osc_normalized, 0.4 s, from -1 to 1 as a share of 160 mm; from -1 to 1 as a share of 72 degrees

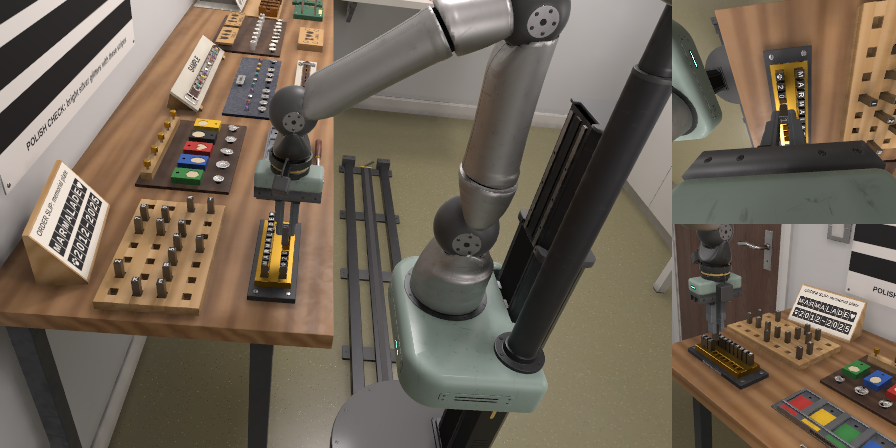R 364 18 98, 0 0 -100, 100 -2 0, 11. Base. Camera 351 772 687, -8 -79 -60, -99 1 11

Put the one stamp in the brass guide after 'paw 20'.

[-0.010, 0.000, -0.053, -0.001, 0.001, 0.009, 1.00, 0.000, 0.000, 0.000]
